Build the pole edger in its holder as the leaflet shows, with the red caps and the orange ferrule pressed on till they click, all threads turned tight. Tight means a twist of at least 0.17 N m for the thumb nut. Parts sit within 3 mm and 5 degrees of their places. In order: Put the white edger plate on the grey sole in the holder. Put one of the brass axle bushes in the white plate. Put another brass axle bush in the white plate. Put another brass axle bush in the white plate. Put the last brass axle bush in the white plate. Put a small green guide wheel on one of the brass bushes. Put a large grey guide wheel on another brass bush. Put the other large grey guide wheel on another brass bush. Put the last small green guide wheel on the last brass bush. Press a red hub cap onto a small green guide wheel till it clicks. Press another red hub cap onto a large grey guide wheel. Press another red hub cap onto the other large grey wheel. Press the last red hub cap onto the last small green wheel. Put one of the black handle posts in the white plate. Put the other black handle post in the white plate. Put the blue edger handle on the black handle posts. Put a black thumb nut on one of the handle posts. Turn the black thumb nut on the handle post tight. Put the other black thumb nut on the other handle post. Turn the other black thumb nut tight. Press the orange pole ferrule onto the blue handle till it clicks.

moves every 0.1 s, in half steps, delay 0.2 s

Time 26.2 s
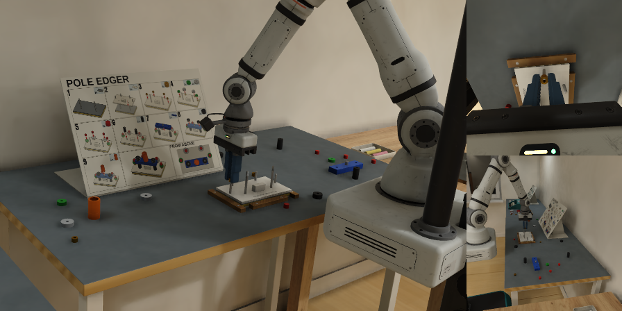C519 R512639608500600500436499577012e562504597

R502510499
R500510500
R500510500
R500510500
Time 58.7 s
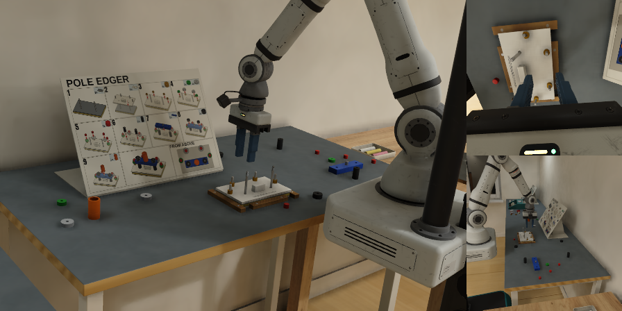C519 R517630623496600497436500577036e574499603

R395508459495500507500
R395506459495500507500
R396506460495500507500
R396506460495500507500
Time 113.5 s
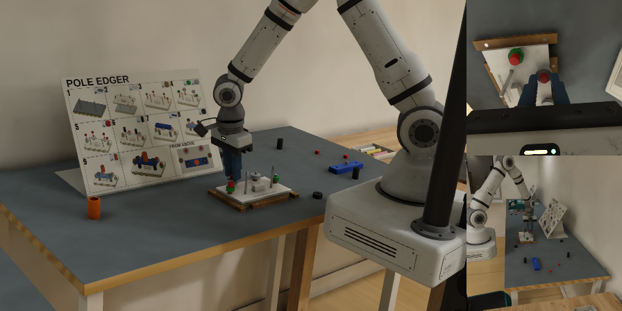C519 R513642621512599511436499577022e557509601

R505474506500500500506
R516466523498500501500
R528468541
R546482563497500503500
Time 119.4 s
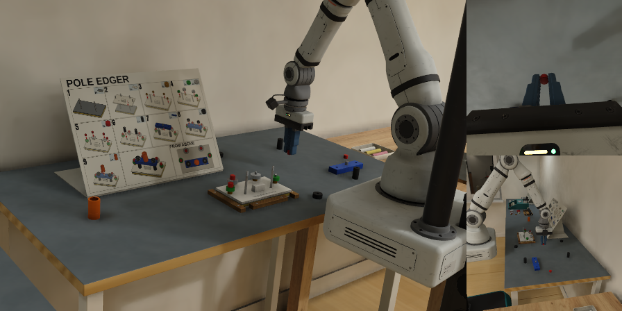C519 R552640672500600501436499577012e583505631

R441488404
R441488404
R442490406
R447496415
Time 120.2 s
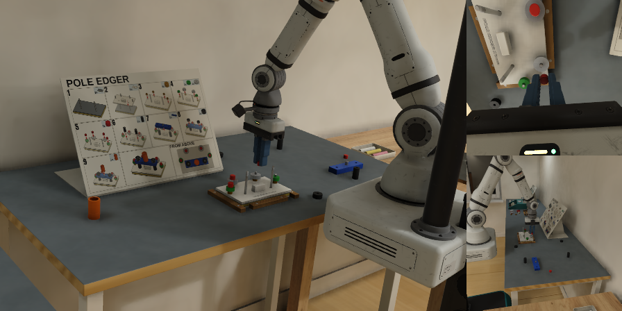C519 R529637636500600501436499577012e574501610

R499502498
hold
hold
R500502500
R500504500
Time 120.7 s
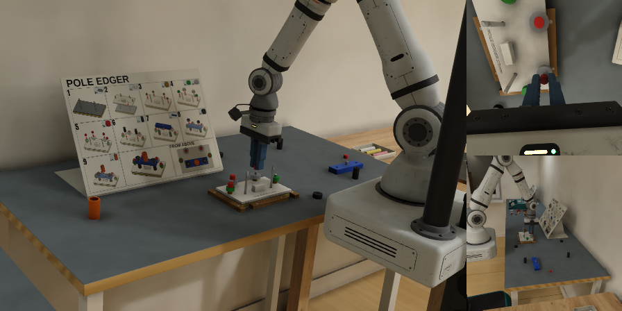C519 R528639634500600500436499577012e571502610

R500506500
R500508500
R500510500
R500512500
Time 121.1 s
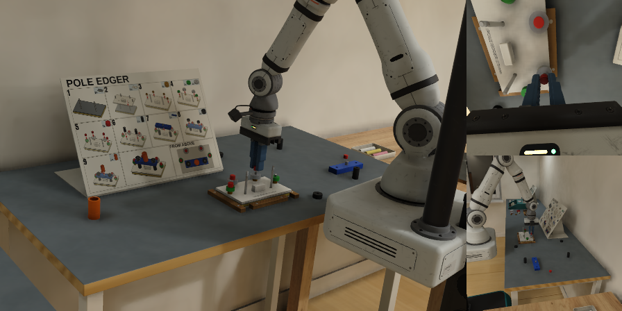C519 R528639634500600500436499577012e571502610

R500512500
R500510500
R500510500
R500514500
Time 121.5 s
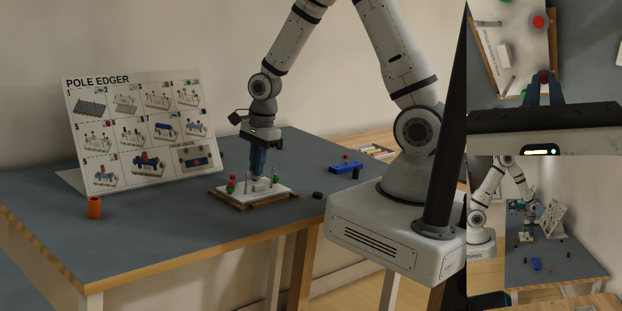C519 R528642634500600500436499577012e569504611

R500514500
hold
R500510500
R500506500
R500502500
R500500500
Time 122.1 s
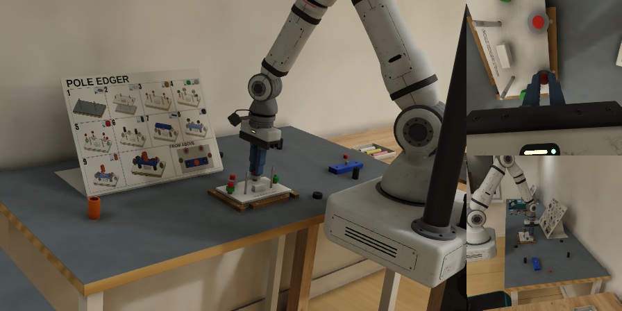C519 R528642634499600500436499577012e569504611

hold
hold
R500500500500500500510
hold
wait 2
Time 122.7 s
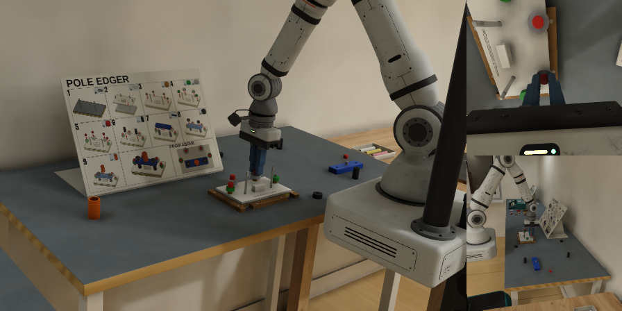C519 R528642634500600500436499577015e569504611

R503496500
R504488502
R512482511500500500505
R525478528
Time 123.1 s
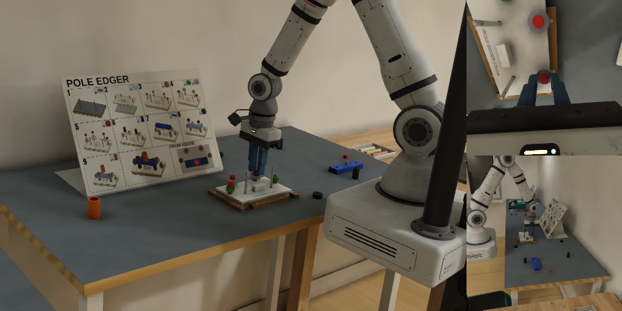C519 R528642634500600500436499577022e569504611

R543482547
R559490563
R570500574
R574504579
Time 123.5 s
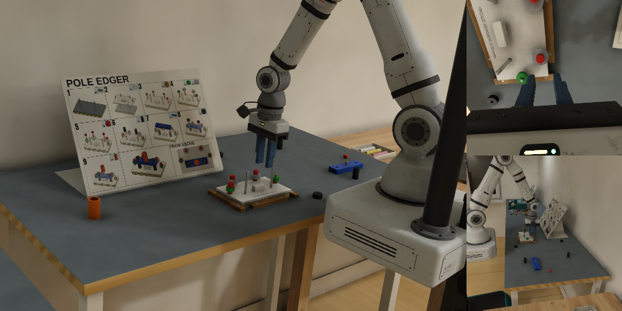C519 R535638641499600500436499577027e574501612

R575504581
R575504581
R575506581
R575506581
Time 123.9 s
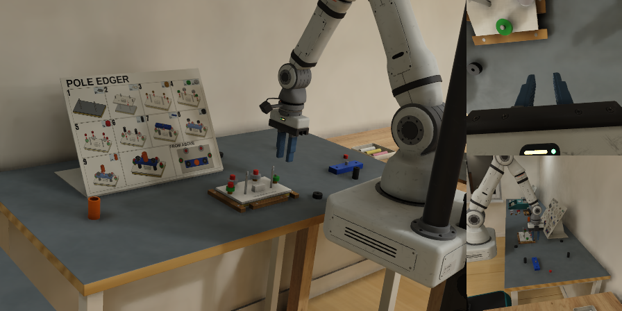C519 R550638657499600500436500577027e582501620

R575506581
R575504581
R577506579
R575504581
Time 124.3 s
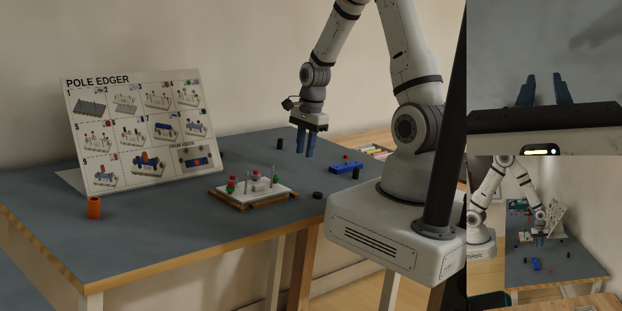C519 R565640674499600500436500577027e589503629

R577504582
R577506582
R575506581
R575506581
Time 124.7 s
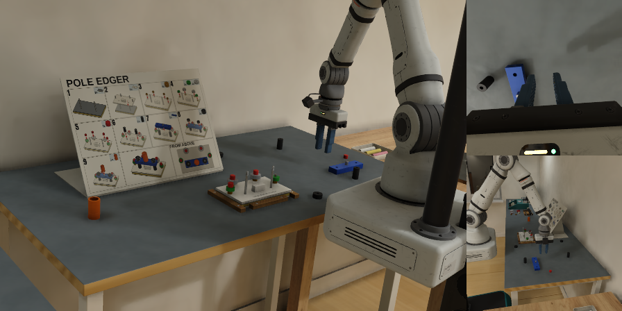C519 R581640690499600500436500577027e597506639

R572506576
R561512566
R547516552
R529516533
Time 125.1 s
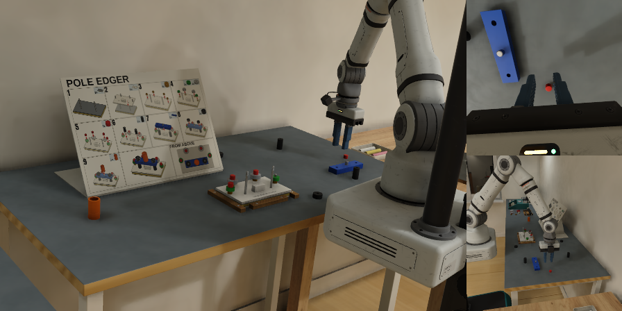C519 R596642706500600500436500577027e605511648

R515512516
R507506505
hold
hold
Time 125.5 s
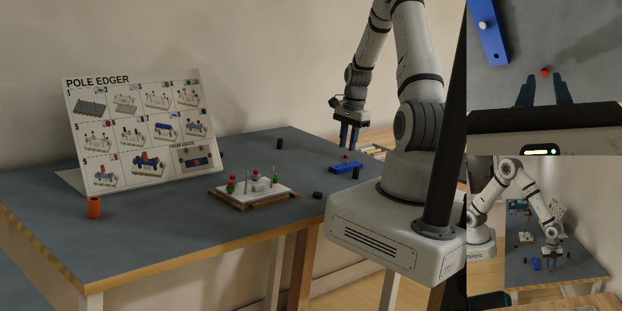C519 R602645712500600500436500577027e608516653

hold
R500512500
R500526500
R500532500
R500526500
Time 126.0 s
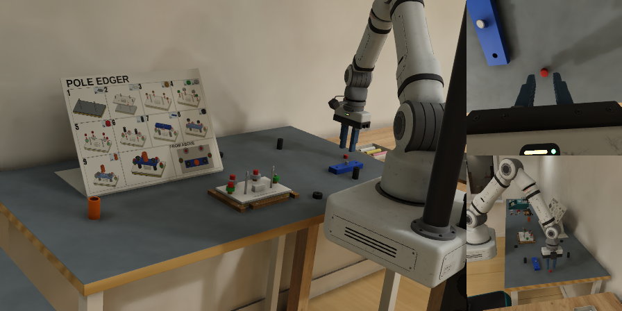C519 R602646713500600501436500577027e608516654

R500518500
R500512500
hold
hold
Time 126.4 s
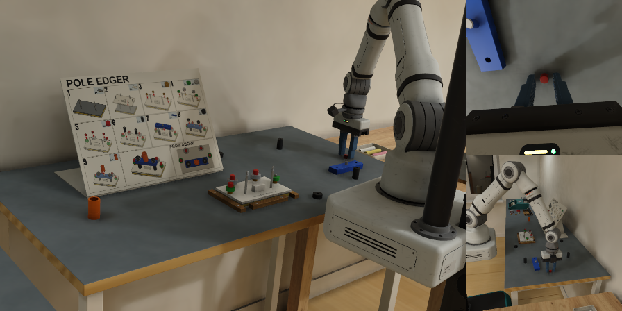C519 R602652713500600500436500577027e608519657

R500498500500500500472
hold
hold
hold
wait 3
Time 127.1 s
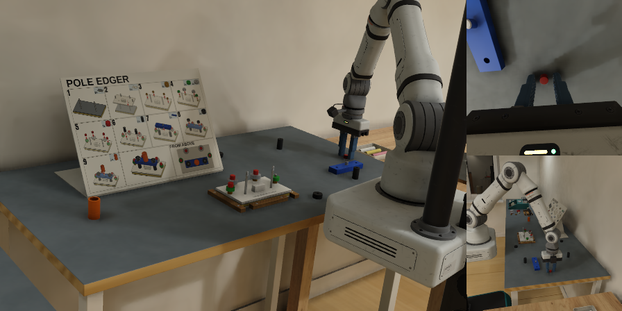C519 R602652713500600500436500577027e608520657

hold
hold
hold
R499488498
R497474493
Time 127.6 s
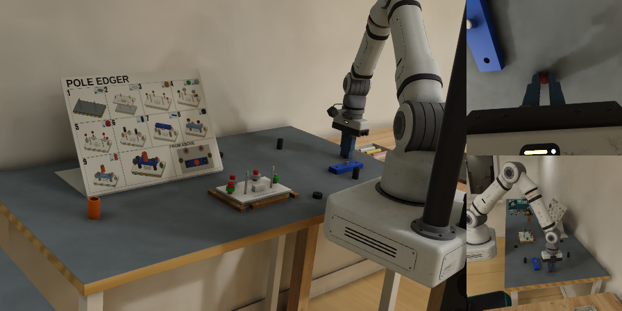C519 R602652713500600500436500577013e608520657

R483462475
R468460457
R450468435
R439480418
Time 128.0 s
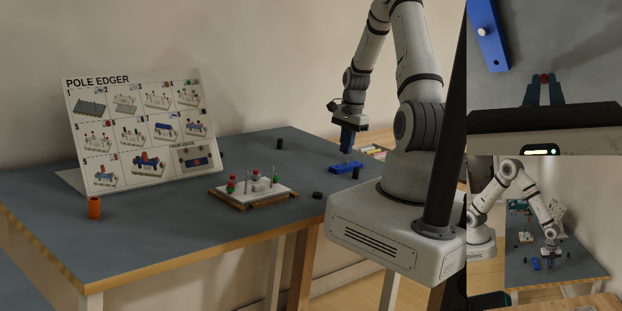C519 R600646710500600501436500577013e607516654

R433488410
R430490410
R429490408
R430488407
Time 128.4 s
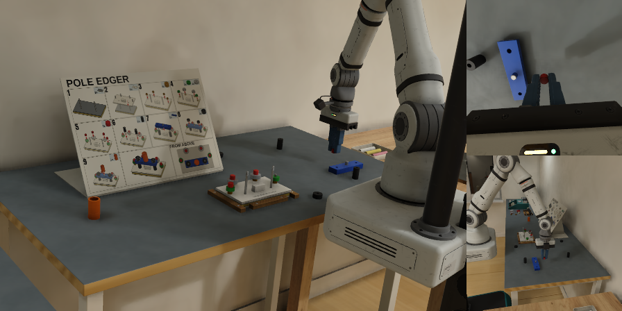C519 R587642693500600501436500577013e601508643

R430488407
R432490409
R432490409
R430490407
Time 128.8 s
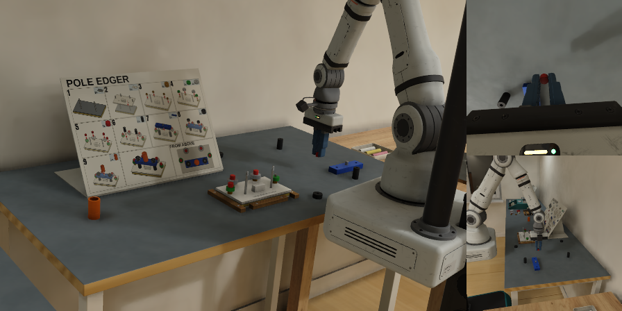C519 R572640674500600501436500577013e594503632

R430490407
R429490408
R429490408
R430490410
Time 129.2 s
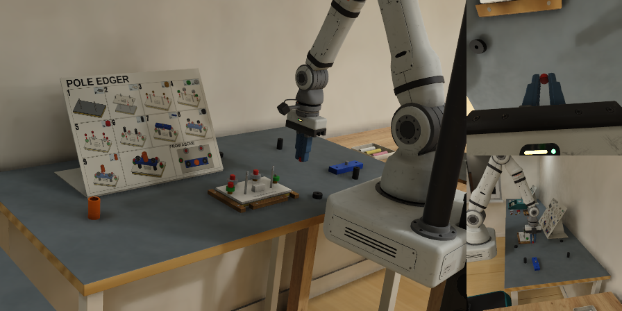C519 R558638655500600501436499577013e588499621

R438496419
R447504435
R465510456
R480510478
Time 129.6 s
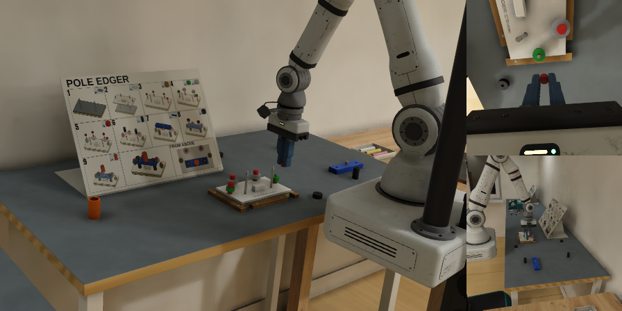C519 R545637637500600501436499577013e582498611

R494506492
R499502498
hold
hold
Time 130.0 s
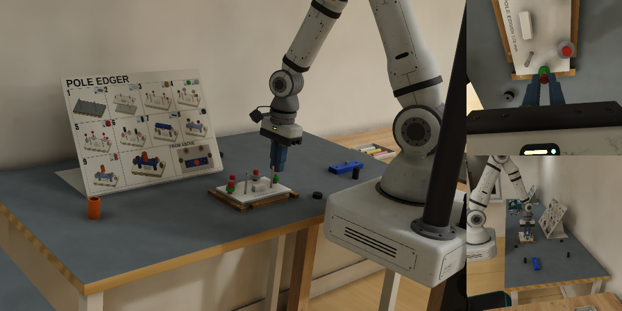C519 R541639633500600500436500577013e578499609

R498502501
R500504500
R499508498
R500508500
R500510500
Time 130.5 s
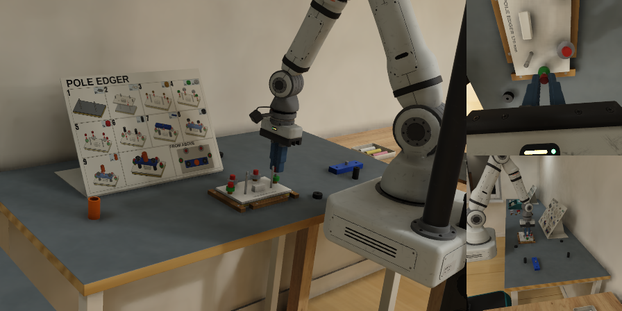C519 R541639633500600500436500577013e578499609

R500510500
R500512500
R500512500
R500510500
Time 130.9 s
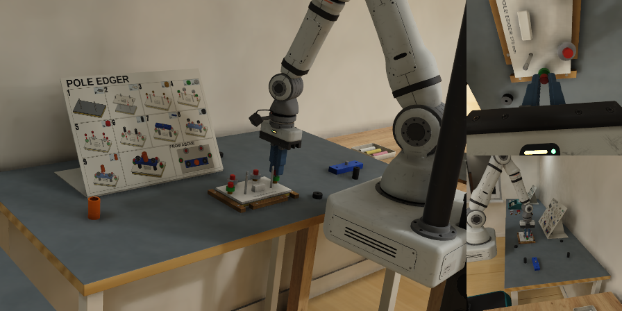C519 R541641633500600500436500577013e576500610

R500512500
R500514500
hold
R500510500
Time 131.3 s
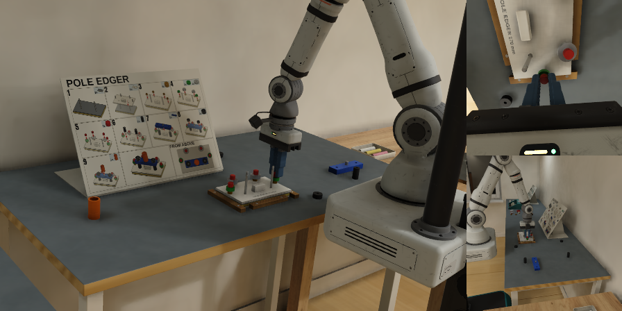C519 R541642633499600500436499577013e575500611

R500506500
R500502500
R500500500
hold
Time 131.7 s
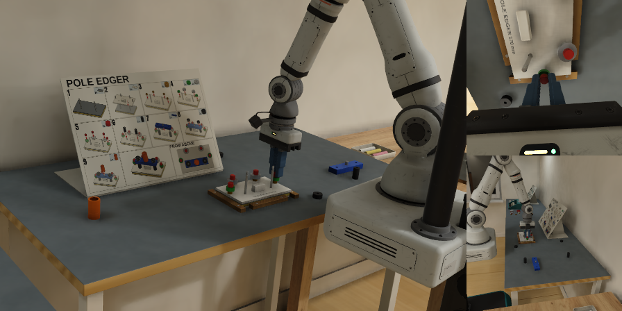C519 R541642633500600500436500577013e575501611

hold
R500500500500500500510
R500500500500500500509
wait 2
R500496500
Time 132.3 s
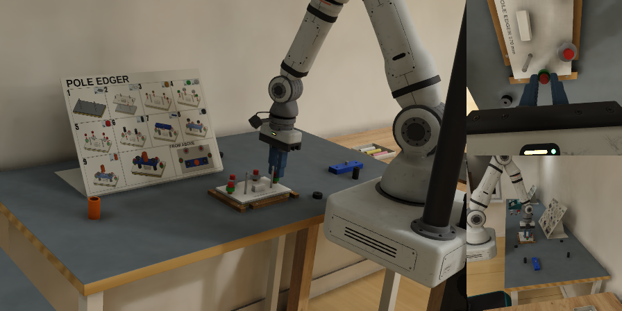C519 R541642633500600500436500577022e575500611

R504490502
R512482506500500500510
R531478516
R551478528
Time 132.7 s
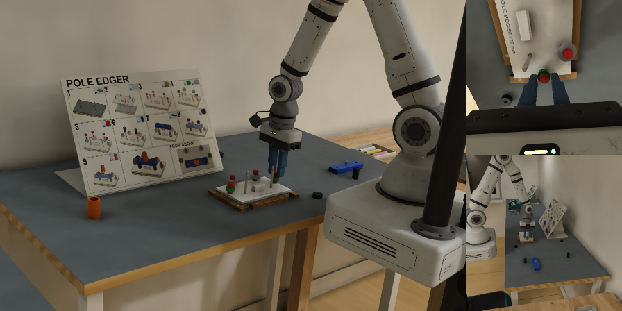C519 R541641633500600500436500577022e576500610

R570486542
R583494549
R590500551
R591502552
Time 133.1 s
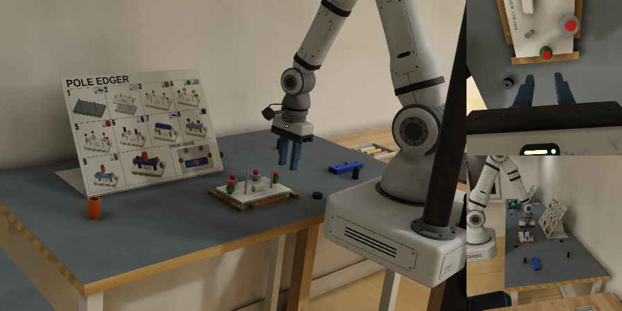C519 R551637638499600500436500577032e584497611

R591502552
R591500552
R593500551
R593502551
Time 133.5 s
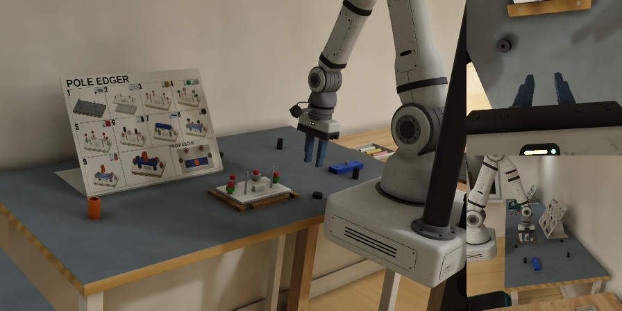C519 R569638649499600500436500577032e593496616

R592502554
R588504552
R576508544
R559514535
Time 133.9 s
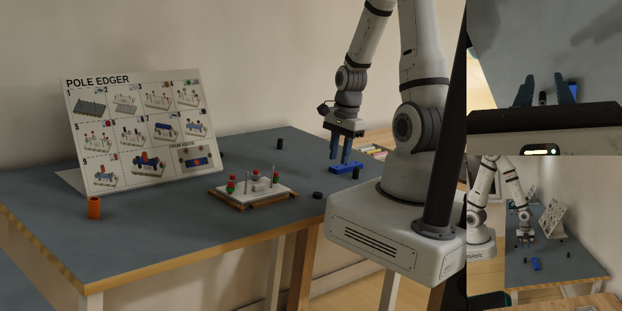C519 R588638659499600500436500577032e603496621

R536516522
R519512511
R507506505
hold
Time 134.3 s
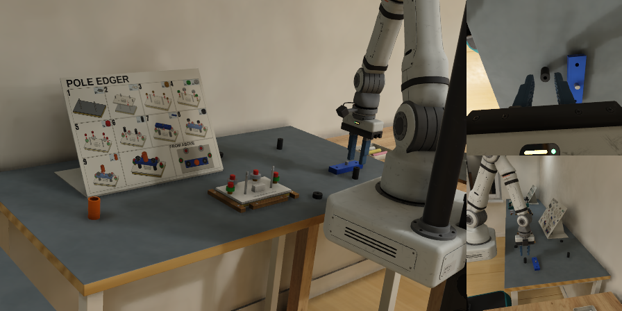C519 R601640667499600500436500577032e608498628

R500500500
hold
hold
R500516503
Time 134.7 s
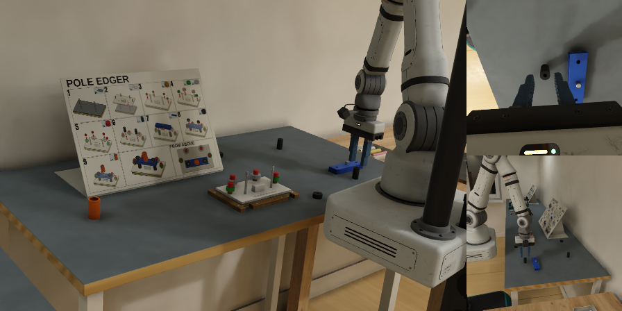C519 R602641667500600500436500577032e608498629

R501530504
R501534504
R500528500
R500520500
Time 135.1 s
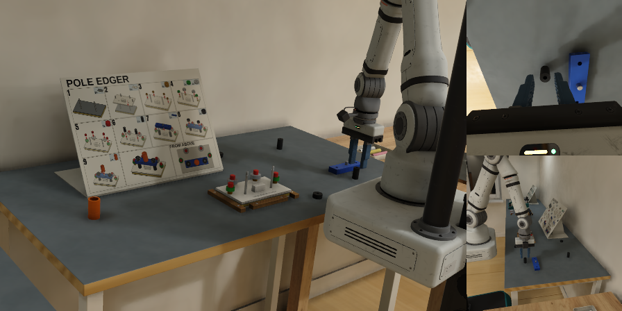C519 R602644668500600500436500577032e608500632

R500512500
hold
hold
R500500500500500500468
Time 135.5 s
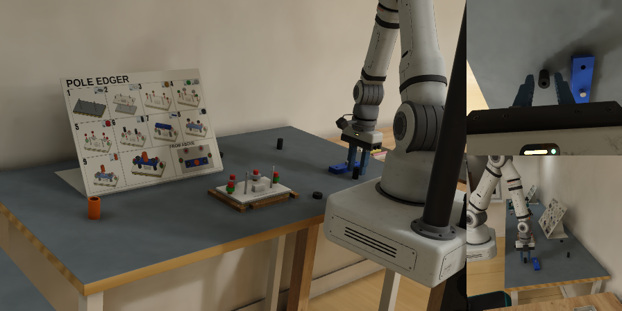C519 R602648668500600500436500577032e607503637

R500500500
hold
hold
hold
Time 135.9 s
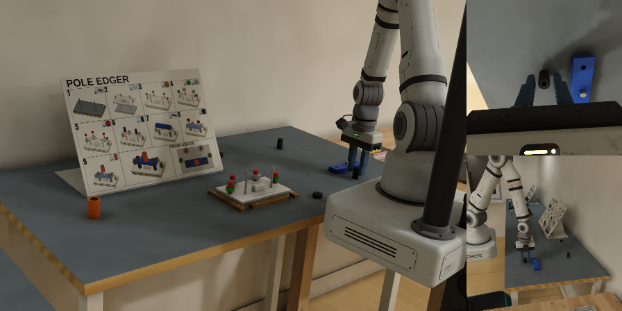C519 R602649668500600500436500577024e607503637

hold
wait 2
R499488498
R495476497
R482464487
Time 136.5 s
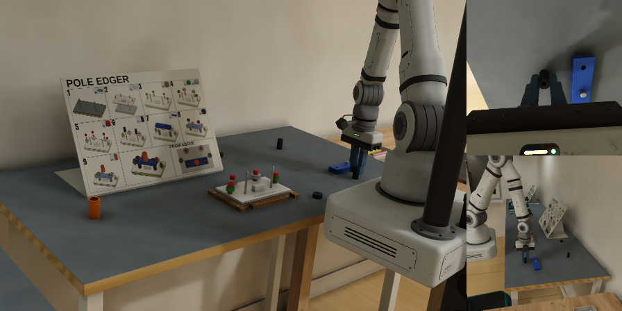C519 R602648668500600500436500577016e607503637

R466456476
R446458461
R429466450
R418474443
